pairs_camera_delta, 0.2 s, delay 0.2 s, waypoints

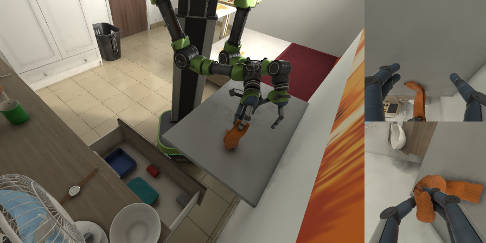R 224 19 702, -33 94 8, -3 -10 99, 0, tips 0 -13 145, 12 2 147, -12 4 146. L 385 -14 852, -43 81 39, 65 58 -49, 100, tips 0 59 145, 12 -58 147, -12 -58 147. Base. Camera 1487, 7 -68 -73

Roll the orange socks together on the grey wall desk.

R: position x=-7 y=+35 z=+8 rotation rx=-6.4 ry=-1.2 rz=-5.6 grip=+1 thumb thumb_x=+0 thumb_y=+22 thumb_z=-12 index index_x=+0 index_y=-18 index_z=-10 middle middle_x=+0 middle_y=-17 middle_z=-9 | L: position x=-1 y=-1 z=+0 thumb thumb_x=+0 thumb_y=+0 thumb_z=+0 index index_x=+0 index_y=+0 index_z=+0 middle middle_x=+0 middle_y=+0 middle_z=+0 | base forward=+0 left=+0 turn_left=+0.1
